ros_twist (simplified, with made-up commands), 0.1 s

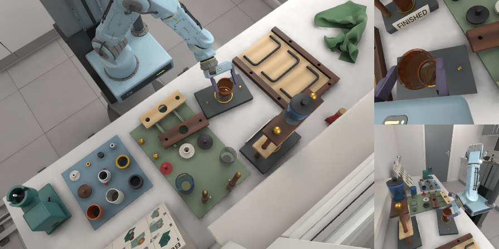R 494 220 99, 80 -19 -57, -22 -97 0, 72. Base. Camera 852 -145 1055, -31 18 -93, 61 79 -5

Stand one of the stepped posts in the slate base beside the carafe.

twist: {linear: {x: -0.004, y: -0.008, z: -0.003}, angular: {x: 0.00, y: 0.00, z: 0.00}}
gripper: {position: 0.072}
cmd_vel: {linear: {x: 0.000, y: 0.000}, angular: {z: 0.00}}
